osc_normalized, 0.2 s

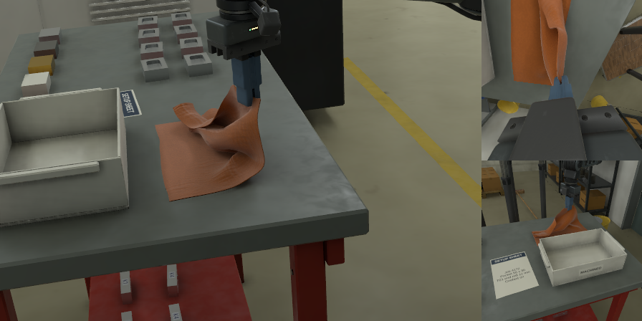R 694 -473 971, -3 -3 -100, -94 33 2, 3. Camera 1514 144 1345, -71 -56 -42, -59 81 -8

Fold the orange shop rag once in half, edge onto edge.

[0.207, -0.051, -0.009, -0.063, 0.105, 0.151, 1.00]
